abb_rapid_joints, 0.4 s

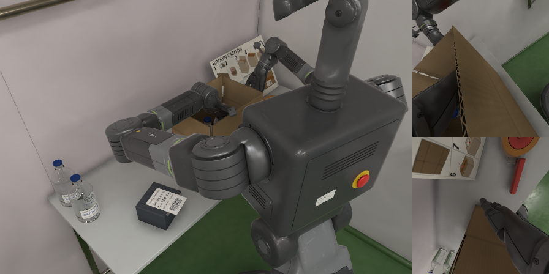R joints 54 27 -24 53 72 -96 99, 587 -217 981, 5 96 -29, -1 -29 -96, 28, tips 55 104 74, 26 139 102, 4 154 102, -18 145 97, -40 123 85. L joints 70 20 -86 93 71 -53 0, 431 -68 937, -1 3 -100, -29 95 3, 20, tips 15 -28 124, 24 -63 126, 6 -64 125, -10 -43 56, -22 -42 51. Torso joints 379. Base. Camera -367 460 1705, 67 -37 -64, -49 -87 -2
T_ROB_R: MoveAbsJ [53.9,27.1,-24.3,53.1,72.1,-95.9,99.5], vmax, fine, tool0;
T_ROB_R: g_MoveTo 27.6;
T_ROB_R: Set_thumb [55.5,103.8,74.2];
T_ROB_R: Set_index [26.3,139.1,102.3];
T_ROB_R: Set_middle [4.0,153.6,101.6];
T_ROB_R: Set_ring [-17.6,145.2,97.1];
T_ROB_R: Set_little [-39.5,122.8,85.3];
T_ROB_L: MoveAbsJ [70.0,19.7,-85.9,93.1,70.7,-52.9,0.2], vmax, fine, tool0;
T_ROB_L: g_MoveTo 20.2;
T_ROB_L: Set_thumb [14.9,-28.4,124.3];
T_ROB_L: Set_index [23.6,-63.5,126.1];
T_ROB_L: Set_middle [5.9,-63.8,125.4];
T_ROB_L: Set_ring [-9.7,-42.5,55.9];
T_ROB_L: Set_little [-21.9,-41.8,50.8];
Set_torso [378.7];
Set_base [0.0,0.0,0.0];

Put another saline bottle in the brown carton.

T_ROB_R: g_MoveTo 28.6;
T_ROB_R: Set_thumb [55.1,104.2,73.9];
T_ROB_R: Set_index [26.4,141.8,98.3];
T_ROB_R: Set_ring [-17.5,145.2,97.2];
T_ROB_R: Set_little [-39.5,122.9,85.2];
T_ROB_L: MoveAbsJ [69.9,19.7,-86.0,93.2,70.5,-52.9,0.3], vmax, fine, tool0;
T_ROB_L: g_MoveTo 19.0;
T_ROB_L: Set_thumb [14.9,-27.4,124.3];
T_ROB_L: Set_index [23.7,-63.6,126.1];
T_ROB_L: Set_middle [5.9,-63.9,125.4];
T_ROB_L: Set_ring [-10.6,-42.3,55.7];
T_ROB_L: Set_little [-21.4,-41.3,51.0];
